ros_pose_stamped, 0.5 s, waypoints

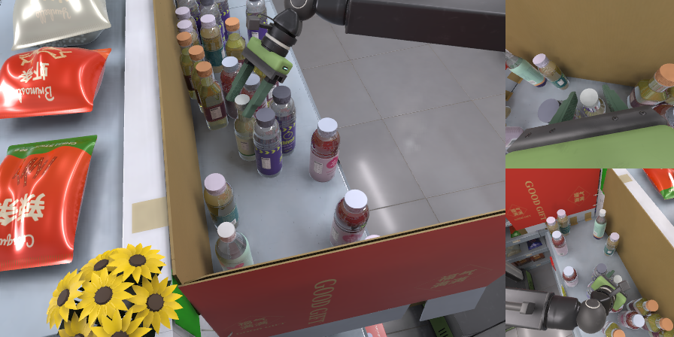R 372 873 193, -29 65 -70, 91 41 0, 58. Camera -248 910 809, 57 -4 -82, -19 -98 -9
pose: {position: {x: 0.3719, y: 0.8730, z: 0.1933}, orientation: {x: -0.499, y: -0.777, z: -0.209, w: 0.322}}
gripper: {position: 0.0581}

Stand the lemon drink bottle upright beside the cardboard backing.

pose: {position: {x: 0.3722, y: 0.8740, z: 0.1918}, orientation: {x: -0.499, y: -0.778, z: -0.208, w: 0.319}}
gripper: {position: 0.0175}
